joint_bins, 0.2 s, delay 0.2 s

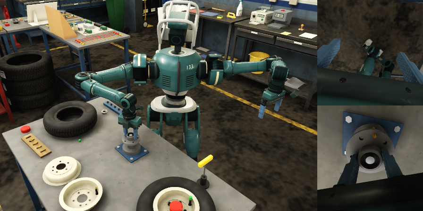R joints 91 65 -94 123 -92 87 -95, 372 -255 101, 0 0 -100, 44 90 0, 44. L joints 144 80 -127 106 -77 104 -124, 373 428 245, 0 0 -100, 52 -85 0, 110. Torso joints 413. Base. Camera 1402 -141 922, -85 2 -53, 2 100 1

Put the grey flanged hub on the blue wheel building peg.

128 128 128 128 128 128 128 136 128 128 128 128 128 128 128 255 128 128 128 128
